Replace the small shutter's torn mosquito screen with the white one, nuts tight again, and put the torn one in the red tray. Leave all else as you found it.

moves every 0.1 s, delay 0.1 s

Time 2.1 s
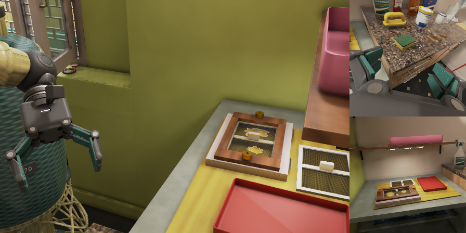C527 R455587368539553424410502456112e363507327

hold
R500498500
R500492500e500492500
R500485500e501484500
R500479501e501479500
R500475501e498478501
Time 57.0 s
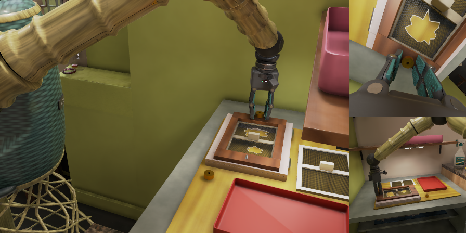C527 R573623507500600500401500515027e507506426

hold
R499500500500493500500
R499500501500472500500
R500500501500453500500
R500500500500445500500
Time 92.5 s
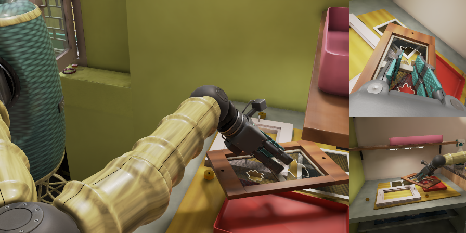C527 R562612421575565512515501401033e467566306

R499500467500519501500
R499499469500519501500
R499499472499517500500
R499500476499514500500
R499500479499512501500
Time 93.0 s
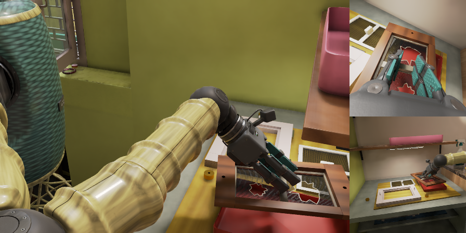C527 R562612403574565486481501402033e465566304

R499500482500511501500
R499504486500509500500
R499507489499507500500
R499510493499504500500
R500510497500502500500
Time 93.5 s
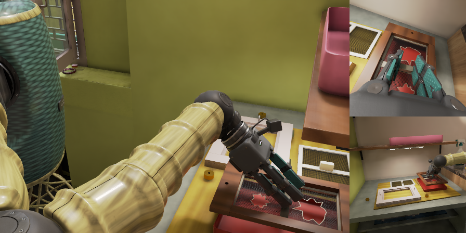C527 R562614394570566472463500407033e464566304

R499506500
R499501501
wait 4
R500498501
hold
hold
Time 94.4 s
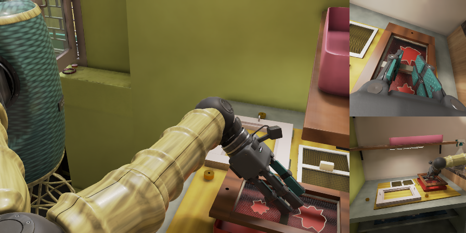C527 R562617393570566471461500408033e465567304

hold
R500505501e502506502
R500511501
R499514501
R499513501
R499513501
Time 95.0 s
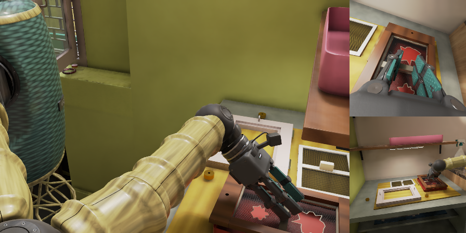C527 R562622393570566471461500408033e465570304

R500513501500500500510
R499508501500500500509
R499502500
hold
hold
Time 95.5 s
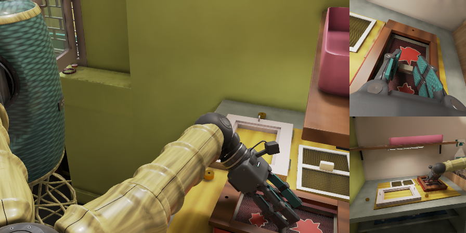C527 R562626393570566471461500408042e465571305

hold
R500486501
R501472502
R506470509
R513478516500500500503
R521488525
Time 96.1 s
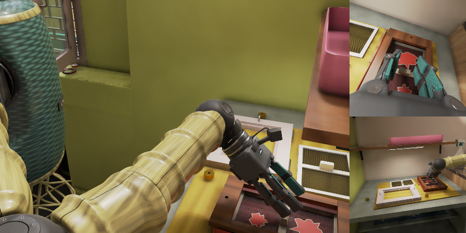C527 R563617395570566471462500408042e466568305

R527495532499499499500e534499526
R531499538499498499500e537502530
R533500541
R533501541500499499500
R533504541500498499503
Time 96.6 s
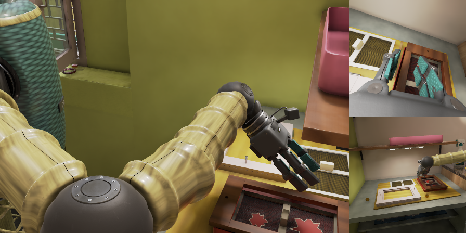C527 R579614414570565472463500407045e488566324

R533506541500498499500
R533507541500498499500
R532509541e529509539
R531509538500498498500
R526508532
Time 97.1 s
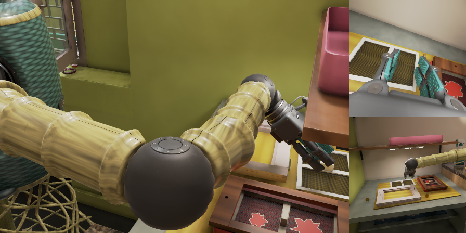C527 R596617434572564473465500406048e502568341

R519506523
R510502512
R503501504
hold
hold
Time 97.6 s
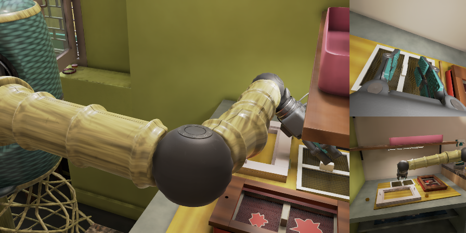C527 R604620444573563474466500406048e509570352

hold
hold
R499500498499500500500
hold
hold
hold
